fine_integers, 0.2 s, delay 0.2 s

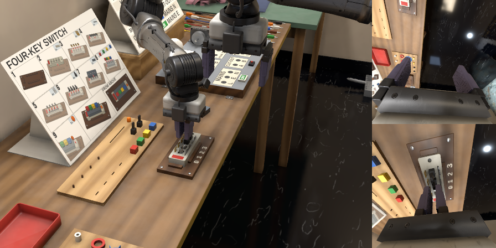R 311 -202 874, 0 0 -100, -1 100 0, 11. L 477 -39 1141, 0 0 -100, 0 100 0, 94. Base. Camera 1263 150 1528, -80 -29 -53, -35 94 0
31139,-20246,87412,84,-31379,-26,1103,47684,-3879,114124,9,-31412,-11,9400,0,0,0

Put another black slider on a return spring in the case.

30394,-26045,88976,73,-31381,-2,1403,47679,-3916,114123,9,-31411,-7,9400,-9,5,1
